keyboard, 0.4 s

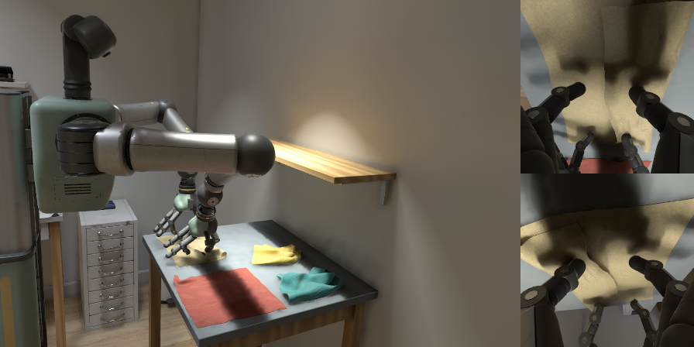R -172 534 1150, -18 93 33, -90 -2 -43, 49, tips 0 -34 145, 23 103 129, 0 32 147, -23 101 130. L -232 520 1255, 1 100 -8, 90 2 43, 48, tips 0 34 145, 23 -103 129, 0 -32 146, -23 -101 131. Base. Camera 560, 2 22 98, 100 -7 0

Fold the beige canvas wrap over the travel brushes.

R> z2 L> d1 f8 s4
